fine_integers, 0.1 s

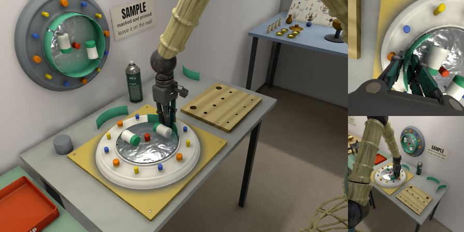R 699 -334 70, -1 1 -100, 57 82 0, 18. Base. Camera 577 494 691, 9 -80 -59, -100 -9 -3
69852,-33351,6999,-9313,-29893,-35,1800,0,0,0

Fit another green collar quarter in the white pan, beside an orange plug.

70066,-34430,9944,-9771,-29753,-44,3000,11,1,3
